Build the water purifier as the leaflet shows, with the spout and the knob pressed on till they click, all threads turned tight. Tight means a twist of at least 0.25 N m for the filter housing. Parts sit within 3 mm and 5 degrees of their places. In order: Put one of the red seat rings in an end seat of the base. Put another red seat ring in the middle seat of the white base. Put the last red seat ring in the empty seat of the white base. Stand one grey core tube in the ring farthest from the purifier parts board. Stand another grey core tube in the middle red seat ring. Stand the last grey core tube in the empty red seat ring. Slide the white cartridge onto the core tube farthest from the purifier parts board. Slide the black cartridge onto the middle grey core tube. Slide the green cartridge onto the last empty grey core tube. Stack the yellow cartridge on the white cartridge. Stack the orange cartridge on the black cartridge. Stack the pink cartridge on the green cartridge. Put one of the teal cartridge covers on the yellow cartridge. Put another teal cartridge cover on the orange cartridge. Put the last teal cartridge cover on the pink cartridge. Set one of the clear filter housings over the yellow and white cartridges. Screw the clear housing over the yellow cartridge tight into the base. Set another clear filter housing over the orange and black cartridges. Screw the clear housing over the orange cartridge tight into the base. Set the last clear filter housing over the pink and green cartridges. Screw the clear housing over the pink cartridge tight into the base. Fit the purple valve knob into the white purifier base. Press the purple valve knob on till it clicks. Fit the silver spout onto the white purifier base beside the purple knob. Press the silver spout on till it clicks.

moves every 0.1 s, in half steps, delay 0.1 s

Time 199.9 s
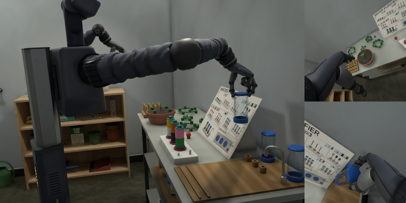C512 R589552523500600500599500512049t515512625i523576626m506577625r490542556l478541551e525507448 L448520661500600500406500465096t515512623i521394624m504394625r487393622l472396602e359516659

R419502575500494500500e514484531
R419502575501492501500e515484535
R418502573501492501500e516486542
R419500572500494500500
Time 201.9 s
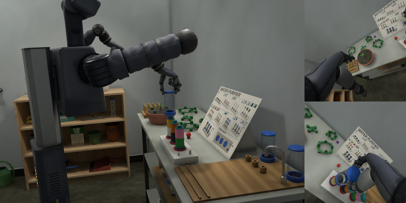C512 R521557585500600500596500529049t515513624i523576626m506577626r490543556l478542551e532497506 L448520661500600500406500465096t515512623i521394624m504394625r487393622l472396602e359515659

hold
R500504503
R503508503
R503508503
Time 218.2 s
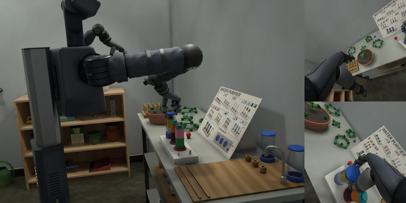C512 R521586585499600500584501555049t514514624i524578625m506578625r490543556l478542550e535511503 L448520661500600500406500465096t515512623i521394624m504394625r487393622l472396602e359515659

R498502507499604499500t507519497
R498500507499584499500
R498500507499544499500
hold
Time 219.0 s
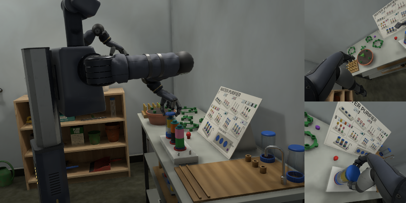C512 R520586585500600500598500481049t515515624i523579625m506578625r490543556l478542550e530517520 L448520661500600500406500465096t515512623i521394624m504394625r487393622l472396602e359515659

R501496507500496500500t500501500i500499500m500499500
R501494507500492500500t500498500i500501500m500501500
R501494507500482497500t500497500i500502500m500502500e503482492
R501494504500450497500t501497500i500504500m500503500
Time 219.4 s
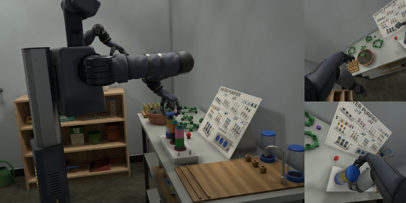C512 R521586585499600500599501483052t514513624i523580625m506579625r490543556l478542550e531517520 L448520661500600500406500465096t515512623i521394624m504394625r487393622l472396602e359515659

R499496501500416500500t501497500m500503500
R500498497499398501500e522476419
R502500496500394500500r500499502l500499501
R501500499501394499500m501501500r500498506l501498505e515482409
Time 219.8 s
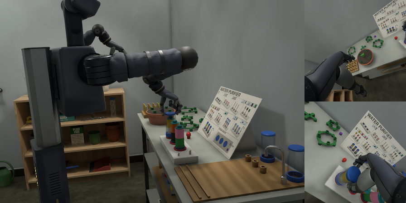C512 R520585586499600500594501535058t515510624i523584625m506583625r490543556l478542550e534512509 L448520661500600500406500465096t515512623i521394624m504394625r487393622l472396602e359515659

R500500500501396499500r500499504l500498504
R500498500500402500500r500499507l501499506
R500500497500408500500e495458464
R501500499501422501500r500499505l501499504
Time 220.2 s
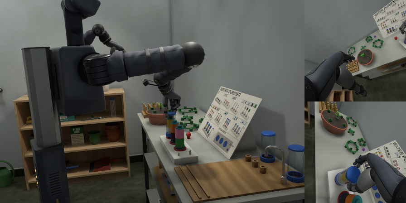C512 R520585586500600499545501589059t515509624i523584625m507583625r490541561l478540555e536509492 L448520661500600500406500465096t515512623i521394624m504394625r487393622l472396602e358515659

R504498502501438501500r500500502l500500502
R503498503500446500500
R504498502501450499500r500500501l500500501e503518495
R503498500501450499500e511562479
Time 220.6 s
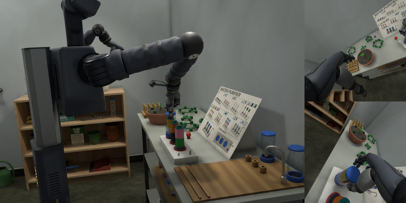C512 R520585586500600499497501600059t515509624i523584625m507583625r490540566l478539559e535500492 L448520661500600500406500465096t515512623i521394624m504394625r487393622l472396602e359515659

R501502499500444500500t500501500e512590481
R500502497500430500500
R499502499500418500500
R499500501500404500500
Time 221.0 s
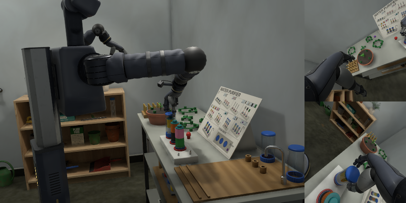C512 R521585586500600500463500593059t515509624i523584625m507583625r490540566l478539560e537515489 L448520661500600500406500465096t515512623i521394624m504394625r487393622l472396602e359515659

R499500501500396500500
R499500501500394500500e487526587
R500500500500394500500
R500500500500394500500e474498603
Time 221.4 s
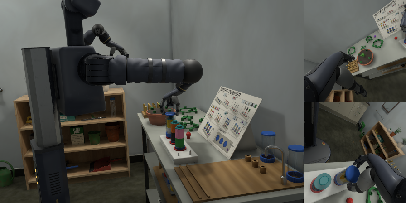C512 R521585586500600500408500539059t515510624i523584625m507583625r490540566l478539560e535525503 L448520661500600500406500465096t515512623i521394624m504394625r487393622l472396602e359515659

R500500500499394499500e468486599
R501498501500394497500
R500498500500410497500e469486576
R501500499497450497500
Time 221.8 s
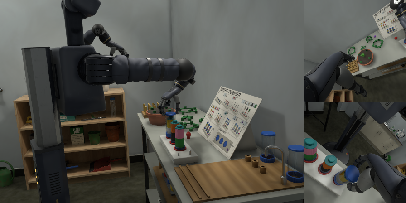C512 R520585586499600501407499463059t515510624i523584625m507583625r490540566l478539560e529524523 L448520661500600500406500465096t515512623i521394624m504394625r487393622l472396602e359515659

R503500497499484496500
hold
hold
R501502499t500505500i500495500m500495500
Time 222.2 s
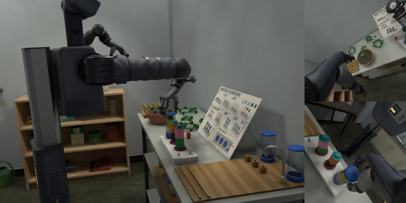C512 R520585586500600500417500444059t515510624i523584625m507583625r490540566l478539560e527523528 L448520661500600500406500465096t515512623i521394624m504394625r487393622l472396602e359515659

R501504501
R500506500500504500500t500505500m500495500
R500504500500510500500t500504500i501500500m499500500
R501504499500514500500i500498500m500498500r500500499
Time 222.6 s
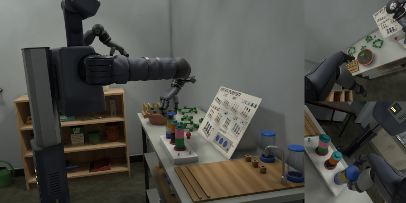C512 R520586586500600500417500445052t515513624i523581625m507580625r490540566l478539560e527523528 L448520661500600500406500465096t515512623i521394624m504394625r487393622l472396602e359515659

R500504500500522500500t501510499i500495500m500495499r500500497l501500498
R500502500500552500500t502516498i499491499m500491498e518502460
R500502500500584500500t502517498r500500497l501500497
R501502499501600501500t502518497i499490499m499490498r500500497l501500497e533504411
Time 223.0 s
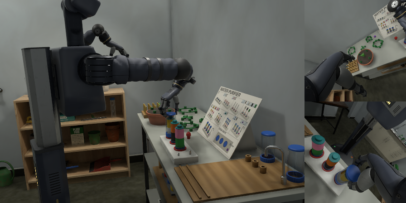C512 R521586586501600500407500463050t515515624i524580626m507579625r490540564l479539558e529524523 L448520661500600500406500465096t515512623i521394624m504394625r487393622l472396602e359515659

R500502497501602501500i499491499r500500497
R500502500500604500500m500491498r500500497l500500498e524492401
R500502500500604500500r500500497l500500498
R499502499501604501500e512470411
